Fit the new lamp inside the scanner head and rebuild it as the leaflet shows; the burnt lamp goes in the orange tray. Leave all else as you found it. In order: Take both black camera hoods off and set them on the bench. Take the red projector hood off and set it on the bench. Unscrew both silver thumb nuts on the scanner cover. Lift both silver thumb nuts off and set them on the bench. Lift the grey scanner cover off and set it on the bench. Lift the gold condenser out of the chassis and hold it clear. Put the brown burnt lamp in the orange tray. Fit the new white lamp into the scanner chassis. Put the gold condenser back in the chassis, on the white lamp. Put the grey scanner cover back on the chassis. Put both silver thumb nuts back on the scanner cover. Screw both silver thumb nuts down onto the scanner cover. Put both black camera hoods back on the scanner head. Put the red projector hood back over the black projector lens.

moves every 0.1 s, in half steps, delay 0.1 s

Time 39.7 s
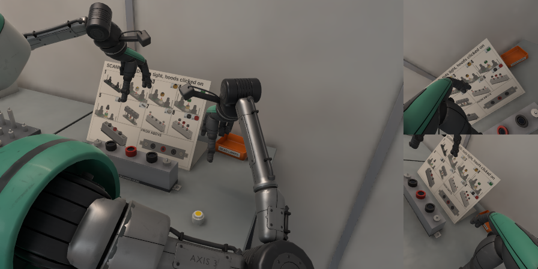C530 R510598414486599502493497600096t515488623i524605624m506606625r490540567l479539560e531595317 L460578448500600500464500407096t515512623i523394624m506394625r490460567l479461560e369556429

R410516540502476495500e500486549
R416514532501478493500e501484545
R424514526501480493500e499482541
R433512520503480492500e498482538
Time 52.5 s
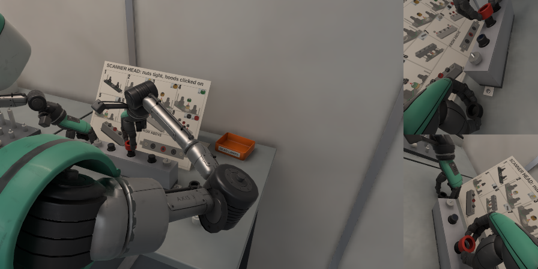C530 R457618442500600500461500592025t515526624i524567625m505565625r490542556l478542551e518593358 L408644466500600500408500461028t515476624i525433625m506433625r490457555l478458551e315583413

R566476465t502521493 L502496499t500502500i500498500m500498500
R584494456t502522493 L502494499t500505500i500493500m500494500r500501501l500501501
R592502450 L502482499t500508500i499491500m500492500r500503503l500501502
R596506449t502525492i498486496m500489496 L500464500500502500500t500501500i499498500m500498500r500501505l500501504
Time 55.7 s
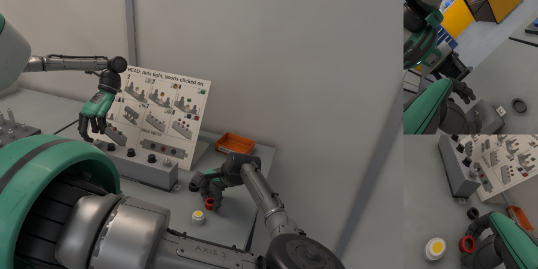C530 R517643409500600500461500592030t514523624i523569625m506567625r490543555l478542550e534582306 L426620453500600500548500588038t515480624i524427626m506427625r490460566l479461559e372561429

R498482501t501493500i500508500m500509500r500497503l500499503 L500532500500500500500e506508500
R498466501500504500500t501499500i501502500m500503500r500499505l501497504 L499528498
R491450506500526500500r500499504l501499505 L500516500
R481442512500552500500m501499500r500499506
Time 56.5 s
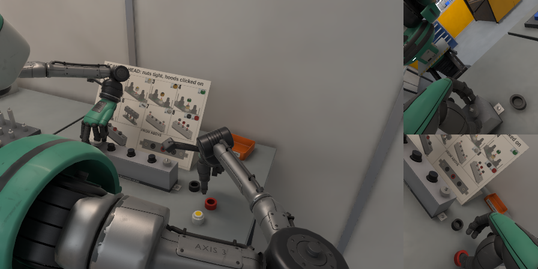C530 R511628413500600499514501599038t515520624i524573625m507573625r490540565l478539557e535580307 L426625453500600500548500588038t515480624i524427625m506427625r490460566l479461559e374564429

R458458530501598497500e482556617
R455460529499598498500l501500501e469552639
R459468527499584498500e462540631 Lt499499500
R467480520497566499500e462524605
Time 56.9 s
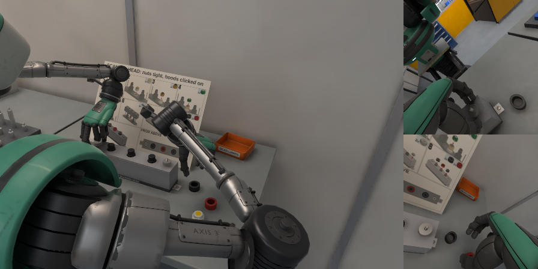C530 R502620419499600501577500564038t515520624i524573625m507573625r490540566l479539559e530593335 L426625453500600500548500588038t515480624i524427625m506427625r490460566l479461559e374564429

R474484517497554499500e473488584
R474486517497550499500e489434575 Lt500500501
R476488516497552499500e495386573
R480490514497558499500e485370571 L500508500500502500500
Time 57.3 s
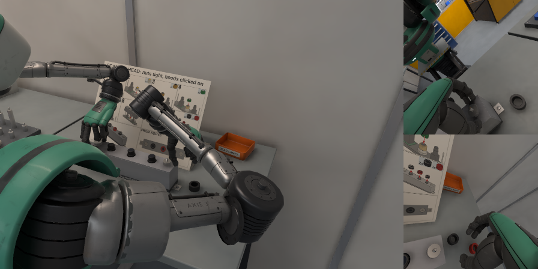C530 R497617422500600501593500536038t515520624i524573625m507573625r490540566l479539559e526588347 L426625453500600500548500588038t515479625i524427625m506427625r490460566l479461559e374564429

R480490514498564501500e470380566
R476488516498574501500e450390569
R473488519499588498500e434406572 Lt499501500
R472492522499596498500e422424570
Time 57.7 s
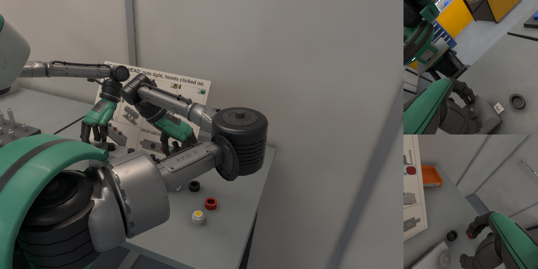C530 R491615426500600500598500479038t515520624i524573625m507573625r490540566l479539559e517559365 L426625453500600501548500587038t515479625i524426625m506427625r490460566l479461559e374564429

R470498523500596500500e420448564
R471512520500582500500e433472548
R474532517500564500500e443490540
R483540511500536500500e462496524 Lt499501499
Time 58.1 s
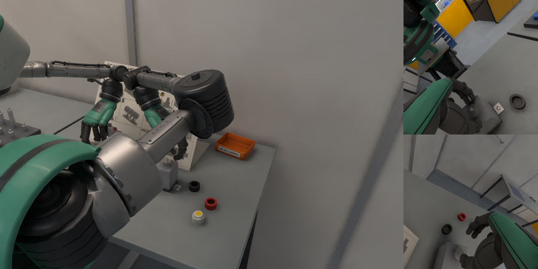C530 R485617429500600500570499429038t515520624i524573625m507573625r490540566l479539559e503552376 L426625453500600500548500587038t515479625i524427625m506427625r490460566l479461559e374564429

R493538505501514502500e481498512
R500534500e490496506
R502530499e493500505
R500518500e496498501
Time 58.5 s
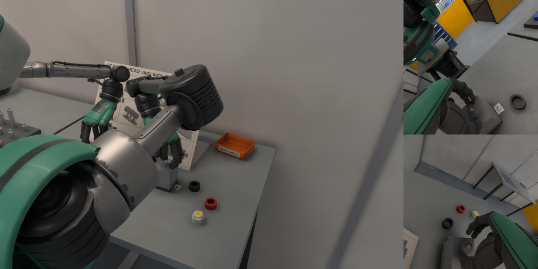C530 R485624430500600500565500424038t515520624i524573625m507573625r490540566l479539559e500552377 L426625453500600500549500587038t515480624i524427625m506427625r490460566l479461559e375564429

R500508500
Lt500499501
Rt500500501
Rm500499501 Li500501500m500501500
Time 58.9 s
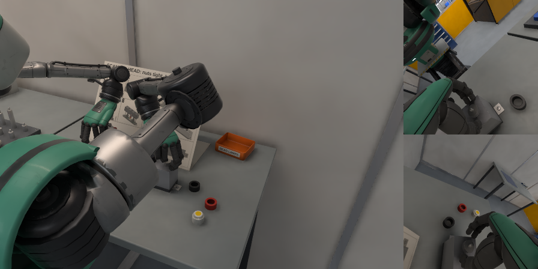C530 R484625430499600500565501424038t515520624i524573625m507573625r490540566l479539559e499551378 L426625453500600500549500587038t515480624i524427625m506427625r490460566l479461559e375564429

R496502501t500504500i500496500m500496500 L501502502t500495500i500505500m500505500
R492496501t500505500m500495500 L503498501
R492494501t499505500i500496500m500495500 L503496501t500494500i500505500m500505500
R496494500499498498500t499504500i500496500m500495500 L500496500500498500500t500495500i500505500m500505500
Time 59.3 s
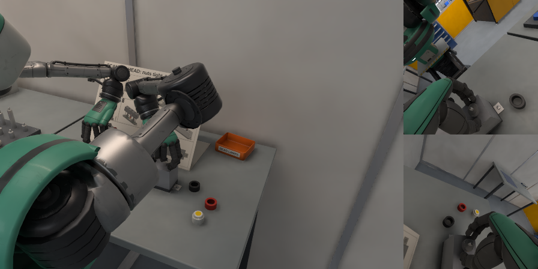C530 R483624430499600500565500424029t515525624i524569625m507569625r490540566l479539559e499551378 L426625454500600500549500587029t515476625i524432625m506432625r490460566l479461559e375564429

Rt500504500i500496500m500495500 L499496498500496500500t500495500i500505500m500505500
R499500498500496500500t500505500i500496500m500495500e494488500 Lt500495500i500505500m500505500
Rt500505500i500496500m500495500e492486501 L500500500500498500500t500495500i500505500m500505500
R500500500500498500500t500499500i500496500m500495500 L500500500500498500500t500500499i500501500m500505500
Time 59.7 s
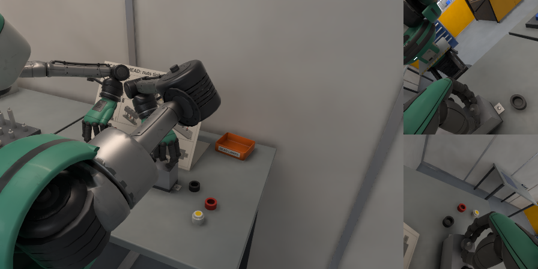C530 R483624430500600500567500426020t515529625i524565625m507563625r490540566l479539559e498549378 L426625453500600500547500588020t515471625i524437626m506437626r490460566l479461559e374564429

R500498500500498500500i500498500m499500500 L500500500500496500500t501490497i499505498m500504498
R500500500500494500500t501512497i499496499m499495498 L500500500500494500500t503477492i498511496m499509495r500500497l500500498
R500500500500484500500t502525492i498491497m499490495r500500497l500500498e500488496 L501500502500484500500t504467487i497516494m499514493
R500500500500470500500t503530488i498487495m499486493 L500498500500470500500t504468487i497516494m499514493r500500497l501500497
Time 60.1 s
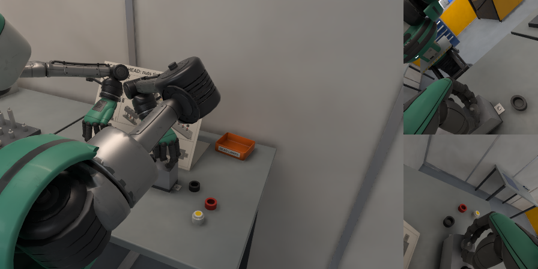C530 R483624430500600500569500428018t515530624i524563625m506562625r490540566l479539559e498549378 L426625453500600500544500590017t515470624i524438625m506438625r490460564l479461558e374564429

R501500497500454500500t503527490m500487494r500500497l501500497 L500498500500454500500i497517494r500500497
R503498497498438501500t502522493i498489497m500490496r500500497 L500498500500440500500l501499498e461500505
R504498499498416501500r500500497l501500498 L499498498500416500500m500514493r500500497l500500498
R504500499500392500500t501524491i498489496r500500497l500500498 L499498498500392500500e401492501
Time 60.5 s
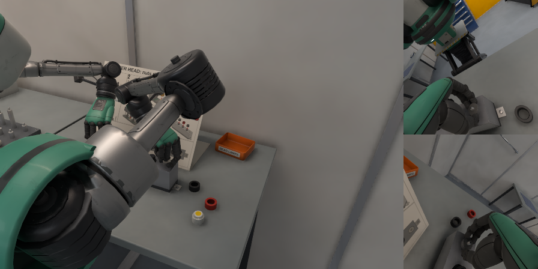C530 R483624430499600500590500457016t516530624i524563625m506561625r490540561l479540556e500545375 L426625454499600500510500600015t514468624i524437625m506439625r490460561l479460555e369565430

R504500499500378500500t502528489i498487495m500488494r500500497l500500498 L497498499499376498500r500499497l500500498
R506500498500374500500t502531487i498486495m500487494l500500498 L497498499499372498500e374488486
R506502498498374501500t503532487m500487494r500501498l500501498e576496420 L499498498499374498500
R504502499498376501500t502532486e590526408 L499498498500374500500t507470487r500499498l500499498
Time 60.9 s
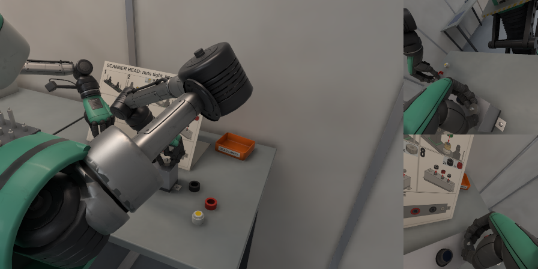C530 R484624430500600499587501549015t516531624i524562625m506560624r491540558l479540553e513539361 L426625454499600500424499565015t512469624i524438625m506439625r490459558l479460553e342562428

R504502500501386502500r499501499l500501499 L499498498499384498500
R504502500501398502500e568548417 L499498498499398498500
R504502500501408502500t502531487i497485494r499501499l500501499 L499500498499410498500t508470487r499499499l500499499
R504502500501418502500 L501500497500420500500
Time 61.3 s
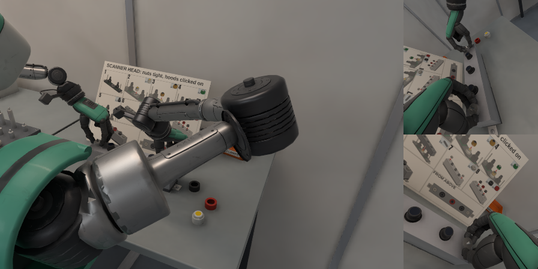C530 R484624430500600499538501593015t516532624i524563625m506560625r490541557l479541552e525545348 L426625454499600500400499504015t513469624i524438625m506439625r490458556l478459551e330558423

R503502501501428502500 L500500496500428500500e498440484
R503504501498432501500i497484494r500502499 L500500496500432500500e504456490
R502504499498432501500 L500500496501432502500e499494498
R503502501501428502500e514532486 L500502496501428502500e499528507
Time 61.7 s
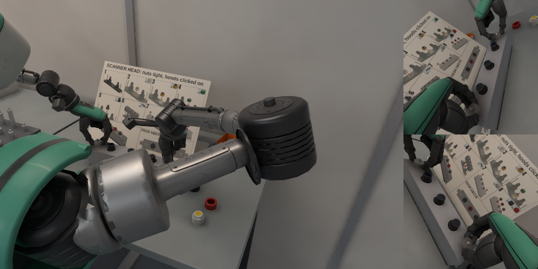C530 R484624431501600499481501598015t516532624i524563625m506560625r490543556l478542551e530549338 L426625454500600499414500449015t514468624i525438626m506439625r490458556l478458551e328549420

R501502502501426502500e514556492 L501500497501424502500e508530514
R500502500499424503500 L501500497501422502500i496518493r500499500
R500504500499418503500 L503500497501418502500
R498504501499412503500 L501500497501414504500
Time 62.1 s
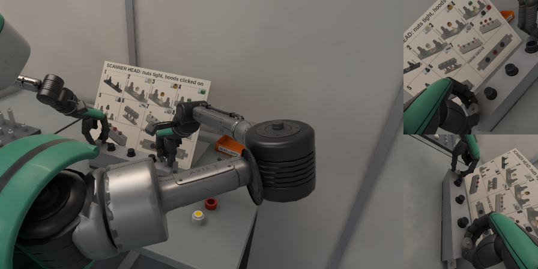C530 R484624431501600500439501579015t516532624i524563625m506560625r490543556l478542551e532557337 L426625454501600499447499415015t515468624i524437626m506439624r490457556l478458551e329552422

R498502501499406503500 L501502497501408504500e584486527
R498502501496394501500e470528575 L502502499501394504500
R498502501496380501500t501530487 L502500499499380503500
R496502500496374501500e438512602 L502500499499374503500
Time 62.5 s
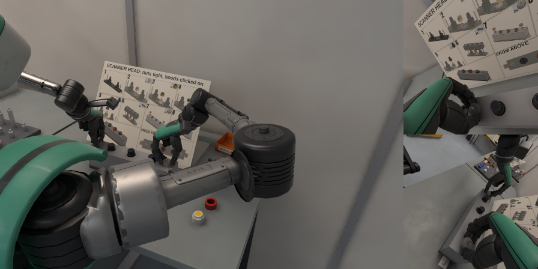C530 R484624431501600501402501522015t516532624i524563625m506560625r490543556l478542551e529564347 L426624453501600500514500401016t517469624i524437626m506439624r490457556l478458551e344550427

R496502500498374501500 L503502501500374504500
R497500499498374501500 L502500499500374504500e601508500
R497500499497372499500t501520493i498489497m500491496 L500502500500374504500t502479493i498512496m499508497e598480487
R497500497497372499500t500505499i499497499m500498499 L501500502499374503500t500495499i500503500m500502500e592478483
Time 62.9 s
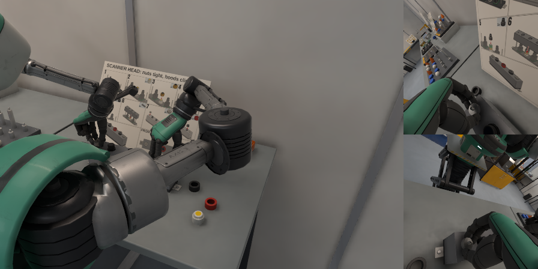C530 R484624431499600501422500438015t515532624i524563625m506560625r490543556l478542551e516567367 L426624453501600500585499448016t517469624i523437625m506440624r490457556l478458551e365553429

R497498497497388499500t500499500i500501500m500501500 L501500502499388503500t500501500i500499500m500499500e567490484
R497500499497434497500t500499500i500502500m500501500 L500500500499432503500t501501500i500498500m501499500
R498500501499476496500t500499499i500502500m500502500 L500500500501474502500t501501499i500498499m500498499
R500498500499496498500t500499499i500502500m500502500 L500500500500496500500t501501500i500497500m500498500
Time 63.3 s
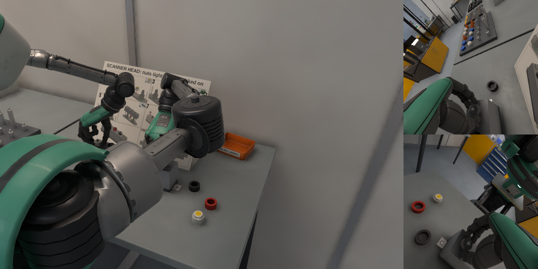C530 R483624431499600500473500404020t515529624i524565625m506562625r490543556l478542551e504566377 L426624453500600500600500509021t516473624i524435625m506437624r490457556l478458551e379550426

Rt500495500i500506500m500507500r500499502l500499501 Lt501504500i500495500m500494500r500501502l500501501
Rr500497503l501497503 Lt500504500m500494500r500500504l501502505
Ri499502500r500499505l501498505 Li500498500m500496501r500501504l501501504
R500500500500514500500t500499500i499499500m501501500r500499503l500499503 L500500500500514500500t499500500r500502506l501502504
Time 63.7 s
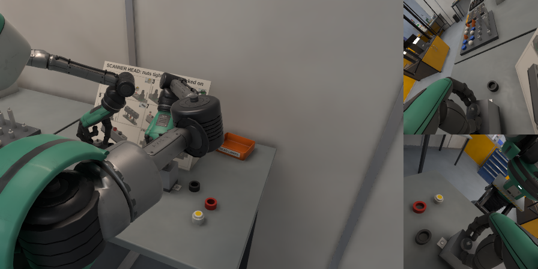C530 R483624431500600500474500404031t515524624i524571625m506569625r490541559l479539554e503566377 L426625453500600500600500509031t516476624i524431625m506431625r490458560l478460554e378550426

R502502499502558499500r500500502l500500502e529504480 L500500500500558500500l500501504e486476497
R502502499502600499500r500500502l500500502 L500500500500602500500r500500502l500500504
R503502497502622499500r500500502e573504441 L501498497500622500500r500500502e448454493
R503500497500628500500r500500502 L500498496502624499500r500500502
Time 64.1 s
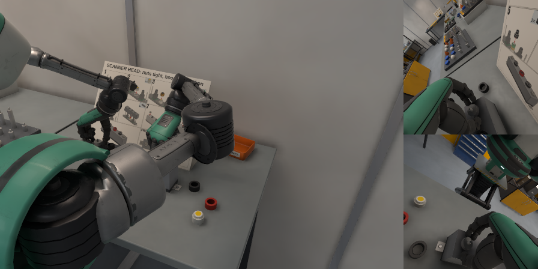C530 R483624431501600500433500426030t515524624i523569625m507569625r490541562l478539557e509566374 L426625454500600500592500462030t515476624i524431626m506431625r490459564l478461559e375546426

R502500499501628502500r500500502l501500502e581494407 L497498499502624499500e418464494
R502500499503628501500r500500502 L497500499499626498500
R502500499503626501500r500500502l500500502e565480394 L497500499499626498500
R503500501503624501500l500500501 L499500498499622498500e377522493
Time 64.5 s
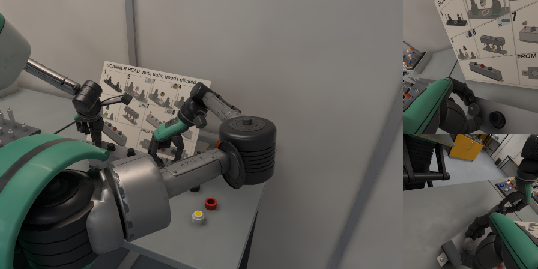C530 R484624430501600499400501505029t515524624i523569625m508567624r490541565l479539559e524566357 L426625453500600499529500404030t515476624i524431626m506431625r490459565l478461559e359540425

R501500502503612501500m499503501r500499501 L500498500501610497500e379546493
R500500500503600501500 L497500503501598497500
R499498498503590501500e509454458 L497498503501588497500
R501500497502582499500 L499498503499582498500
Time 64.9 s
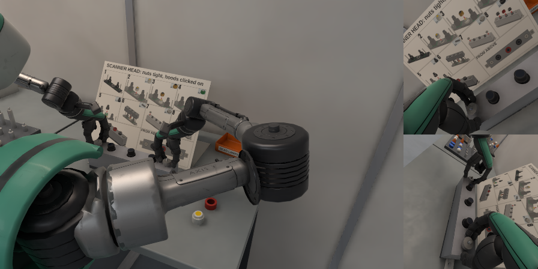C530 R484624431500600500437500578030t515524624i523569625m506569625r490540566l479539559e532557339 L426625453499600500449500414030t515476624i524431626m506431625r490459565l478461559e334546422

R503500497502578499500e500472485 L501498502499578498500
R499500498500576500500e501504493 L500500504499574498500
R500498500500576500500e503528503 L500500504499572496500
R501498502500576500500 L500498506499572496500e480548504
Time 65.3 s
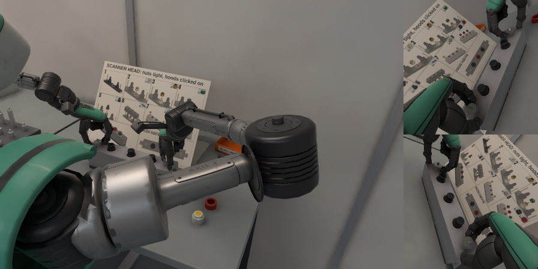C530 R484624430500600499479500598030t515524624i523569625m506569625r490540566l479539559e532554337 L426625453499600501415499447030t515476624i524431626m506431625r490459565l478461559e329548420

R500498500502576499500 L500498504499574498500
R498502501501580497500 L497502503499578498500e500578515
R498496501499586498500 L501496504499584498500
R497498499499592498500 L498502501498590501500
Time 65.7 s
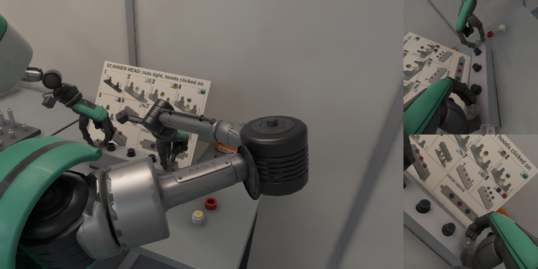C530 R484624430499600500540500592030t515524624i523569625m506569625r490540566l479539559e530557345 L426625454499600500400499506030t515476624i524431625m506431625r490459565l478461559e328561423

R499500498499604498500e452492586 L502500499500604500500e568530531
R500500500499618498500 L503498501499618498500
R498500501499626498500e431504597 L503498501499626498500e611516531
R495502498497626499500e427502587 L501504497500628500500
